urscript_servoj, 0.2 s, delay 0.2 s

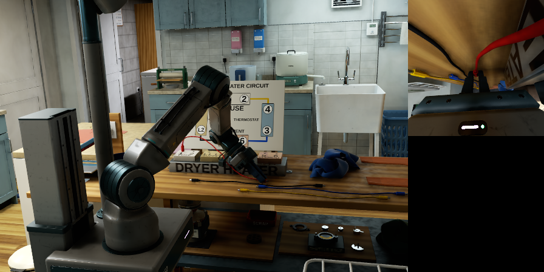R joints -52 50 33 94 -77 75 -43, 356 494 16, 70 -18 -70, 25 97 0, 11. Torso joints 519. Base. Camera 518 -966 556, -24 94 -25, 97 23 -5
servoj([-0.9128, 0.8721, 0.5831, 1.6480, -1.3508, 1.3159, -0.7465])
rq_move(229)
set_torso([0.519])
set_base([0.000, 0.000, 0.0000])

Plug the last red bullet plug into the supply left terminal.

rq_move(195)
set_base([0.000, 0.000, -0.0003])
